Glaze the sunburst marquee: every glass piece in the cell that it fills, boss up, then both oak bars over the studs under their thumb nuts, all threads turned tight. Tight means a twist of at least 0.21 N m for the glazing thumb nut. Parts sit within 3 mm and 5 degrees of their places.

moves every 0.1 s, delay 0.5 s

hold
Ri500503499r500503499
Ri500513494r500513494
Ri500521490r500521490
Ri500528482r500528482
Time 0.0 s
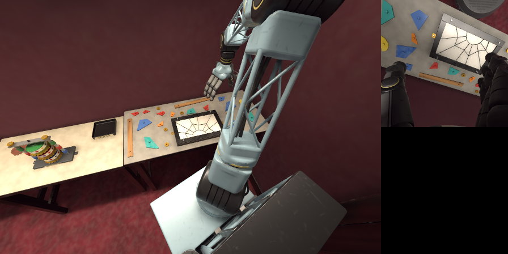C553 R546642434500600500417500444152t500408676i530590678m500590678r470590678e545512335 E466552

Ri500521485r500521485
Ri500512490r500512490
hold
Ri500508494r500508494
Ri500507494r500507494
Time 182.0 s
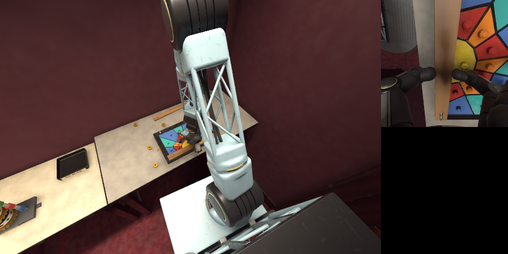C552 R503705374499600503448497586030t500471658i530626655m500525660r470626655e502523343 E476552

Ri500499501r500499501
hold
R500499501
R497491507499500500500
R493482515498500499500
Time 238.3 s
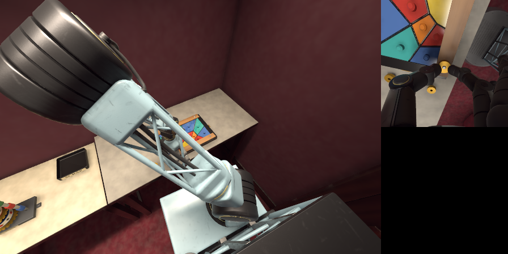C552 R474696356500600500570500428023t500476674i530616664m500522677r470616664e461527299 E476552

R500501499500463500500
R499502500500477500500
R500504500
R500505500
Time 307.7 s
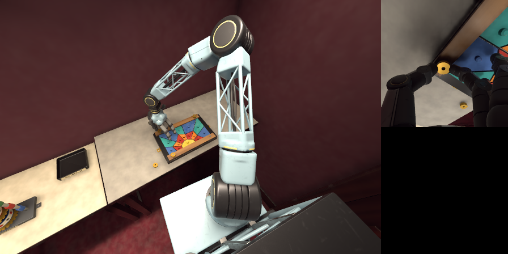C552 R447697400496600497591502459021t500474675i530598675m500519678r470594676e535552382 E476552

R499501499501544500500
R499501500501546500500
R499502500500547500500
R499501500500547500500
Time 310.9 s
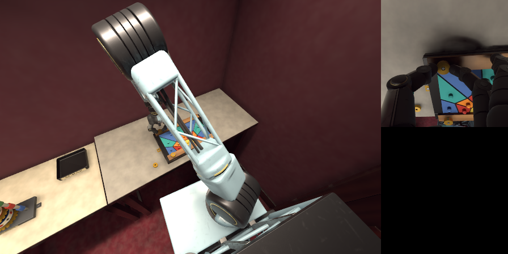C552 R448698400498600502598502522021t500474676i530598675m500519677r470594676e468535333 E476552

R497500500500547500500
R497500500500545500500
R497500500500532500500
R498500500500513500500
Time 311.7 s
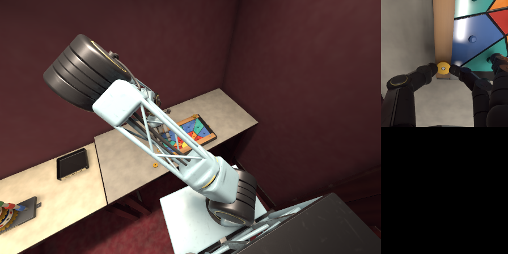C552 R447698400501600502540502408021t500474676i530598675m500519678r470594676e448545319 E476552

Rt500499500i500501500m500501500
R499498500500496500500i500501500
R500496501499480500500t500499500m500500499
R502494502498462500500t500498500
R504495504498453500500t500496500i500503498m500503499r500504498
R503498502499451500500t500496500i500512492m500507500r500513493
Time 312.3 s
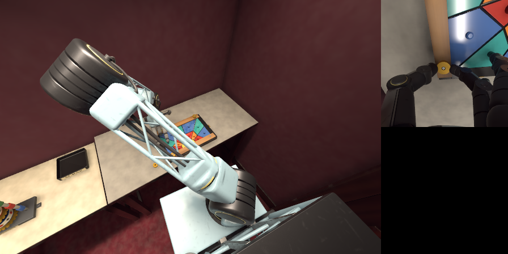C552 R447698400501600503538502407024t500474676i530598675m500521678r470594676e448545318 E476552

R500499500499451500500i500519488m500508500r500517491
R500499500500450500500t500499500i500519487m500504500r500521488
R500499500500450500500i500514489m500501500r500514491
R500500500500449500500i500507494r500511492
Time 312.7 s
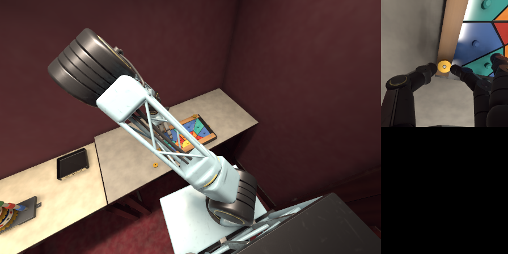C552 R447696400500600501576500435027t500472676i530599675m500522678r470595676e455540323 E476552

R500500500500449500500i500508493r500508493
R500500500500448500500
R500499500500448500500i500505496r500504497
R500499500499448500500
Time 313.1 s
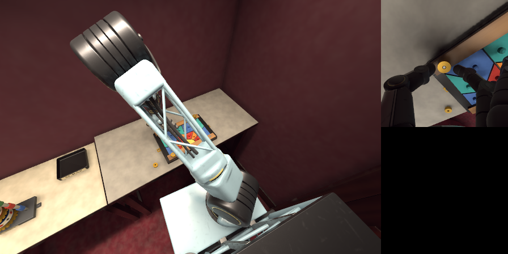C552 R447696400500600500600500506036t500469676i530618663m500528678r470616664e464536330 E476552

R501500499499447500500
R500500500500446500500
R500500500500445500500
R500500500500446500500
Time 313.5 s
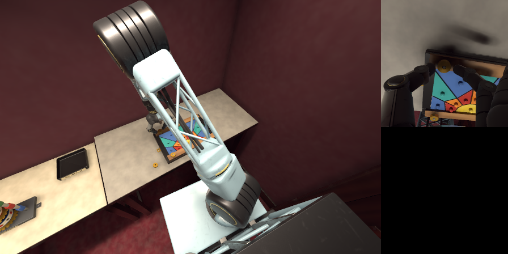C552 R447696401500600501565499576036t500469676i530624657m500528678r470624657e473533337 E476552

R501500500499446500500
R501499500499446500500
R500500500500446500500
R500500500500446500500
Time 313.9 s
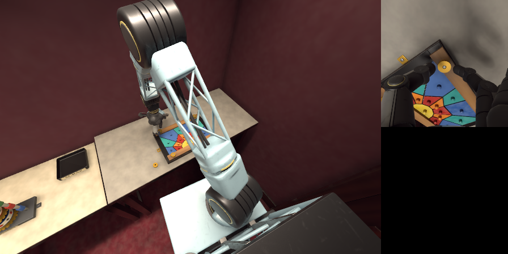C552 R447696400500600501488499599036t500469676i530624657m500528678r470624657e483532344 E476552

R500500500499447500500
R501500500499448500500
R501500500500448500500
R500500500500448500500
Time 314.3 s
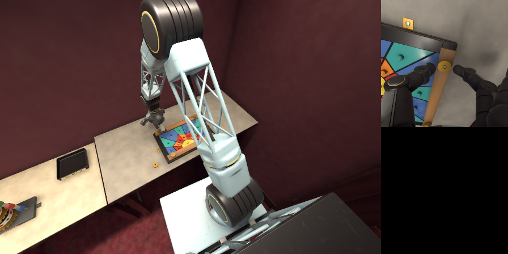C552 R447696400500600501419500558036t500469676i530624657m500528678r470624657e492532350 E476552

R500501500499449500500
R501501500499450500500
R500500500500450500500
R500500500500450500500
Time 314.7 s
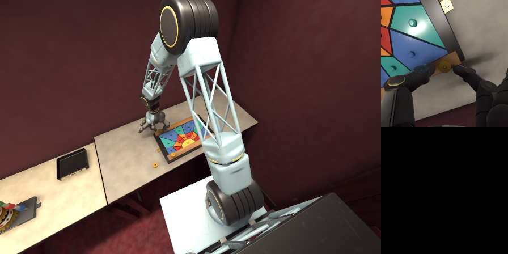C552 R447696400500600501402500481036t500469676i530624657m500528678r470624657e501533357 E476552

R500501500499451500500
R500501501499451500500
R500502500500450500500
R500503500500451500500
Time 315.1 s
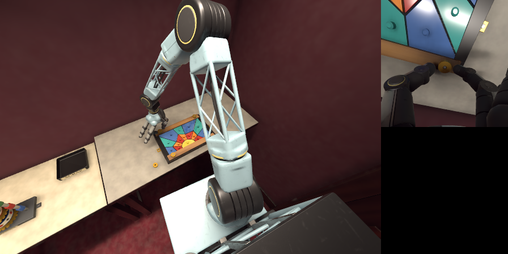C552 R447696400500600500444500417036t500469676i530624657m500528678r470624657e511536364 E476552

R500504500499452500500
R500503500499453500500
R500502500500454500500
R500502499500456501500
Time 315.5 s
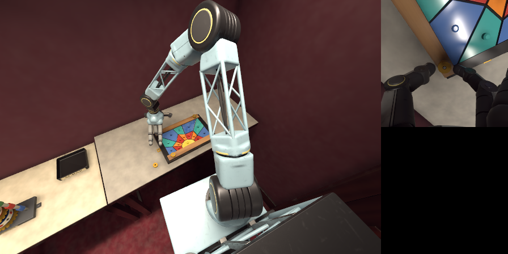C552 R447696401500600500517500401036t500469676i530624657m500528678r470624657e520541371 E476552

R500501500500472501500
R500501501500490500500
hold
R500500499
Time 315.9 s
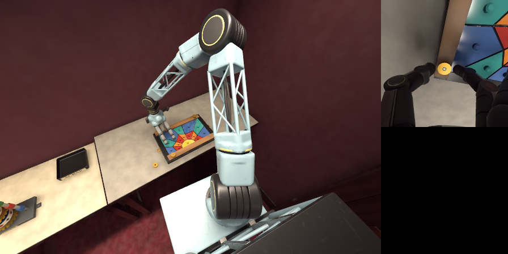C552 R447697401500600500578500437036t500469676i530624657m500528678r470624657e528548378 E476552

hold
hold
Rt500503500m500498500
Rt500505500m500496500
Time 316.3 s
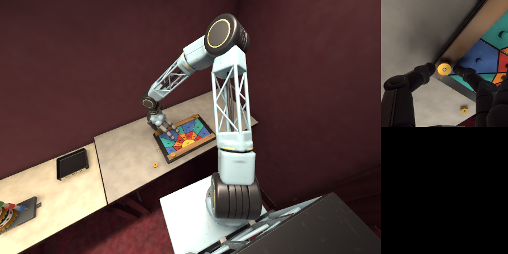C552 R446697401500600500591500460036t500469676i530624657m500528678r470624657e531550381 E476552

hold
Rt500505500m500496500
Rt500505500m500496500
R500500500500503500500t500505500m500496500
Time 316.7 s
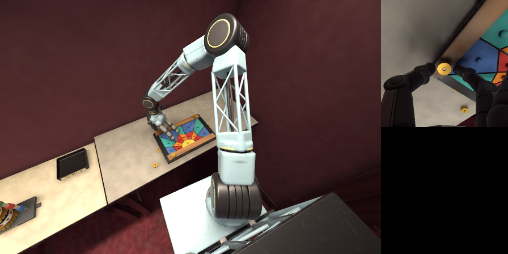C552 R447697401500600500591500459035t500470676i530624657m500528678r470624657e531550380 E476552

R500500500500520500500t500501500m500500501
R500499500500537500500t500508497i500498502m500487496r500497502
R500499500500545500500t500517493i500494505m500474489r500494505
R501500500500548500500t500524490i500493506m500465483r500493506
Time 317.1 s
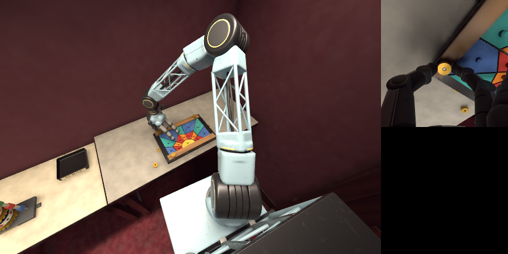C552 R446697401500600500591500459026t500474676i530624657m500524678r470624657e530550380 E476552

R500499500500548500500t500523490i500492506r500492506e482487487
R500499500501548500500t500524490i500492506m500466483r500492506
R501499500501548500500i500492506r500492506
R501499499500548500500t500523491i500492505r500492505
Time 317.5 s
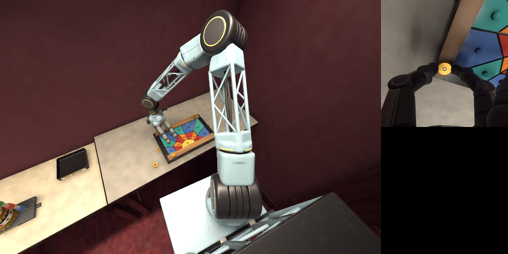C552 R447697401500600500563500422023t500476676i530623659m500522678r470621659e525546377 E476552

R500499499500549500500i500492505r500492505
R500499500500550500500i500492505r500492505
R500499499500551500500i500492505r500492505
R500499500500552500500i500492504r500492504
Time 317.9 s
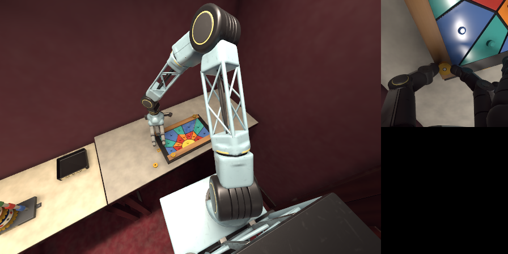C552 R447698401499600501494500400021t500477675i530613666m500522677r470613666e516540370 E476552

R500499500500552500500
R500499500500552500500
R500499500500552500500i500496502m500465483r500496501
R500499500500552500500
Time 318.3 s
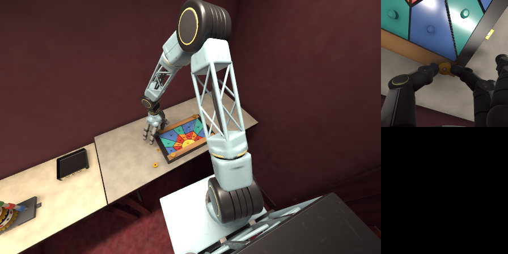C552 R447698400499600500427500432021t500477675i530604672m500522677r470603672e507536364 E476552

R500499500500553500500
R500499500500554500500
R500499500500554500500
R500499500501554500500
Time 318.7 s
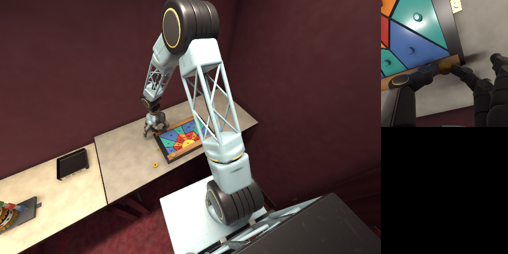C552 R447698400500600500400500505021t500477675i530598675m500522677r470597675e498534357 E476552

R500499500501555500500
R500499500500555500500
R500499500500554500500
R500499500500554500500
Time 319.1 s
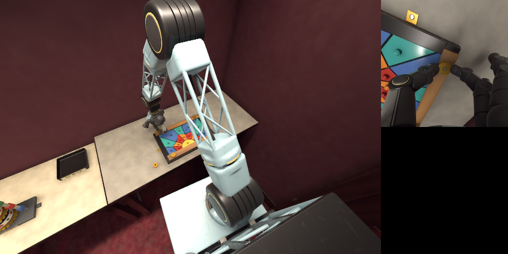C552 R447698400500600500436500577021t500477675i530595676m500522677r470594676e489533350 E476552

R500499500500554500500
R501499500500553500500
R501499500501552500500
R501499500501552499500
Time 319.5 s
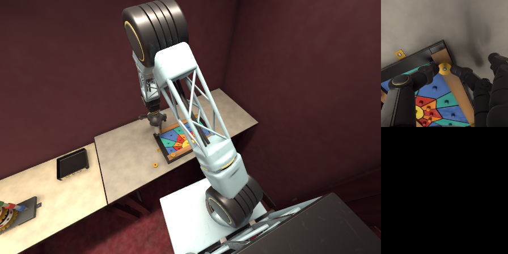C552 R447698400500600500514500599021t500477676i530595676m500521677r470594676e479533343 E476552

R501499500500552499500
R500500500500551500500
R501499500500550500500
R501499500500550500500
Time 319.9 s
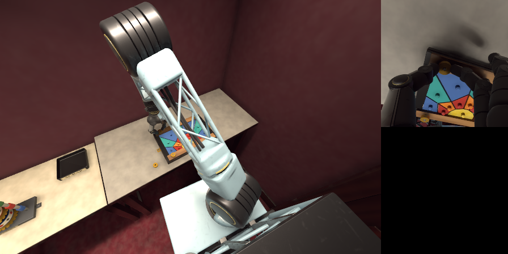C552 R447698400499600500582501557021t500477676i530595676m500521677r470594676e470535336 E476552

R500500500500550500500
R500499500500549500500
R500499500499548499500
R500499500499545499500
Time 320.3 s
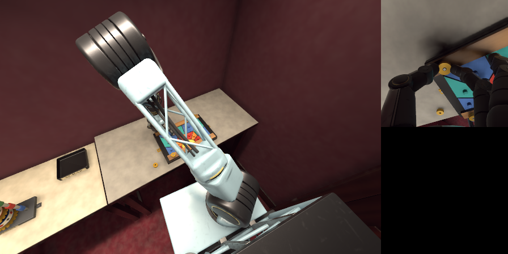C552 R447698400499600500598501483021t500477676i530595676m500521677r470594676e461538330 E476552

R500499500500528500500
hold
hold
R500499500t500517493m500473488
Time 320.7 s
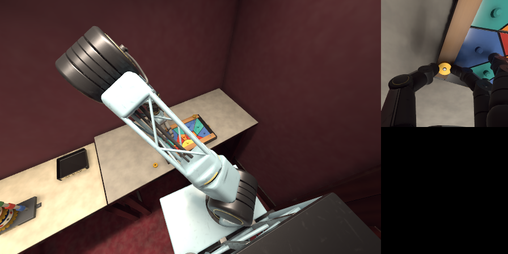C552 R447699400500600500560500420021t500477676i530595676m500521677r470594676e452543323 E476552

Rt500506498m500490497
R500498500t500499500m500500501
R500497500500497500500m500501500
R500496500500480500500t500499500
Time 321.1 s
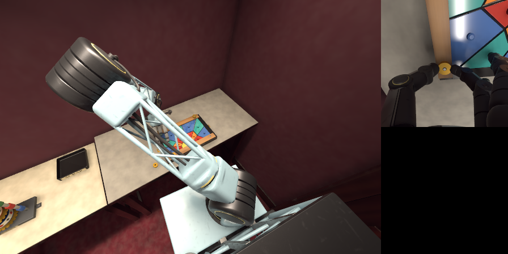C552 R447699400499600500538500408021t500477676i530595676m500522677r470594676e449545321 E476552

R501494500500462500500t500499500m500500499
R501495500500453500500t500496500i500502499m500502499r500502499
R501498500500451500500t500495500i500511494m500505500r500511495
R500500500500450500500t500495500i500517491m500504500r500520489
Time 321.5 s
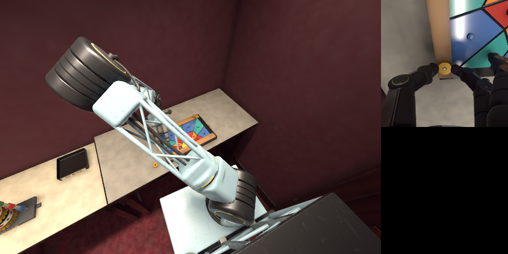C552 R447698400500600500540500408025t500476676i530595676m500524679r470594676e449545321 E476552

R500500500500450500500i500522486
R500499500500450500500i500516489r500516490
R500499500500449500500i500512491m500501500r500512491
R500499500500449500500i500508493r500510492
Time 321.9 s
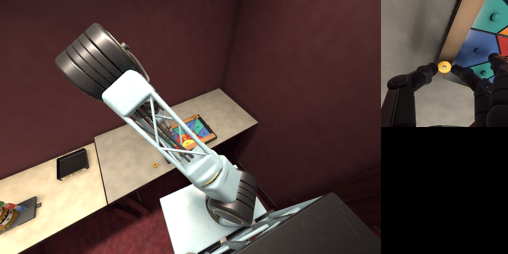C552 R447696401500600500588500452029t500473676i530597675m500525678r470597675e458539326 E476552

R500500499500449500500
R500500499500448500500i500502498r500503497
R500500500500448500500i500505496r500503497
R501500500500448500500i500505496r500503497
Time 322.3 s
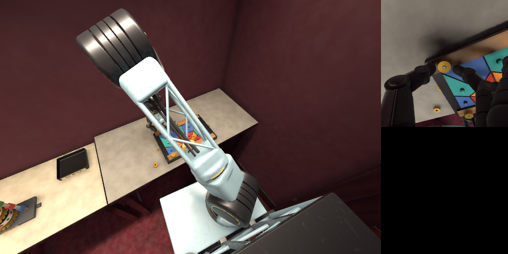C552 R447696401500600500596500527034t500470676i530619662m500528678r470619662e467535332 E476552

R501500500500447500500i500504496r500503497
R500499500499446500500i500501499r500503497
R500499500499446500500i500501499
R500500500500446500500i500503497r500503497
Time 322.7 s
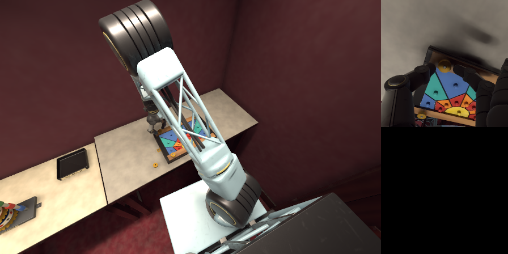C552 R447696400500600501548499588035t500470676i530621660m500528678r470619662e475533339 E476552

R500500500500446500500i500503497
R500500500499446500500
R501500500499446500500r500506495
R501500500500446500500r500506495
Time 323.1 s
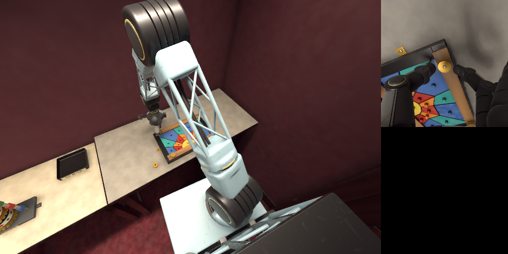C552 R447696400500600500468500595035t500470676i530622659m500528678r470617664e485532345 E476552

R501500500500447500500
R500500500499448500500r500505496
R500500500499448500500r500505496
R500500500499448500500r500505496
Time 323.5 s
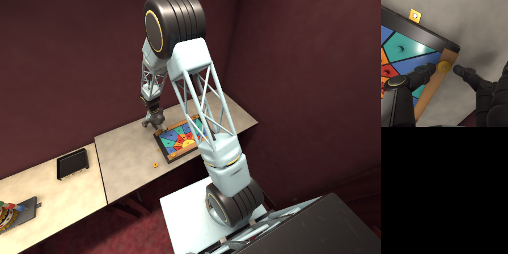C552 R447696400500600500408500540035t500470676i530622659m500528678r470616665e494532352 E476552

R501500500500449500500r500504496
R500501501500450500500
R500502500499451500500r500503497
R500502500499451500500r500505496
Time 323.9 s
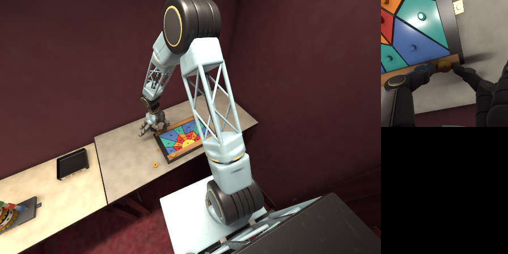C552 R447696400500600500408500461035t500470676i530622659m500528678r470620661e503534359 E476552

R500502500500450500500
R500503500500450501500r500503497
R500504500499451500500
R500503500499452500500
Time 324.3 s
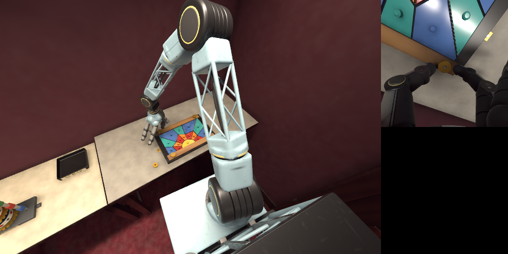C552 R447696400500600500462500408035t500470676i530622659m500528678r470621660e513538367 E476552

R499502500500455500500
R500501500500471500500
R500501500500490500500
R500500500
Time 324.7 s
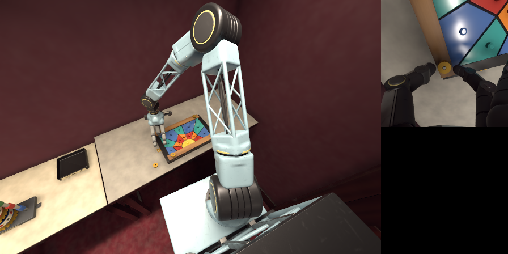C552 R447697401500600500536500407035t500470676i530622659m500528678r470625657e521543374 E476552

hold
hold
hold
Rt500503500i500502498m500497500
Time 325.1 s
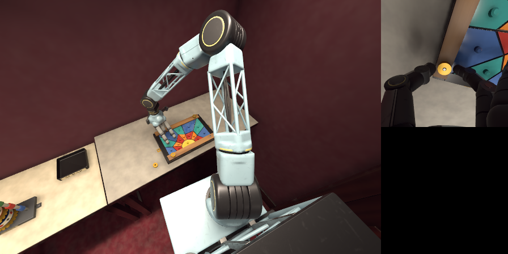C552 R446698401500600500573500432035t500470676i530622659m500528678r470625657e526547378 E476552

Rt500505500m500495500
Rt500505500
Rt500505500i500503497m500496500
Rt500502500m500501500
R500500500500503500500t500508497i500502498m500487496r500497503
R500500499500519500500t500516494i500499501m500474490r500493506
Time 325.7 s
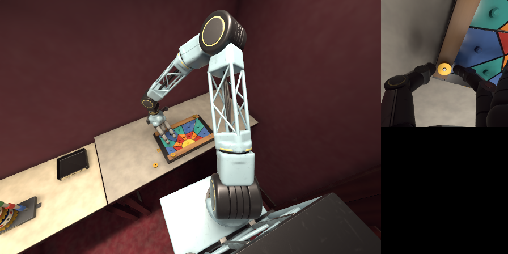C552 R447698401500600500572500431033t500471676i530622660m500527678r470625657e526547378 E476552

R500499499500537500500t500523490i500495504m500464483
R500499500500546500500i500492506m500467484r500492506
R500499500500548500500t500524490i500492506m500467484r500492506
R500499500501549500500t500523491i500492506r500492506
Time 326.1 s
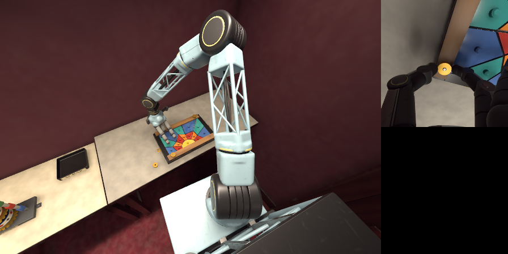C552 R447698401500600500572500431027t500474676i530621660m500525678r470625657e526547378 E476552

R500499500501549500500i500492505r500492505
R500500500500549500500i500494504r500492505
R500500500500550500500i500498501r500492505
R500500500500550500500i500497502r500492505
